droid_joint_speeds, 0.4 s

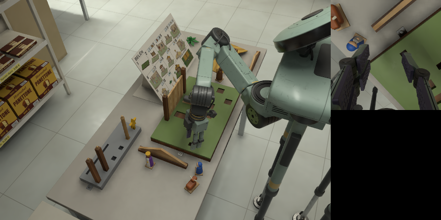R joints 39 109 -62 141 -64 89 -126, 455 188 141, 11 9 -99, 79 -61 3, 50. Torso joints 603. Base. Camera 164 861 1142, 34 -57 -74, -89 -45 -7

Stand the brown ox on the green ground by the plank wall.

[-0.87, -0.04, -0.35, -0.23, -0.24, -0.09, -0.09, 0.58, -0.001, 0.000, 0.000, 0.000]
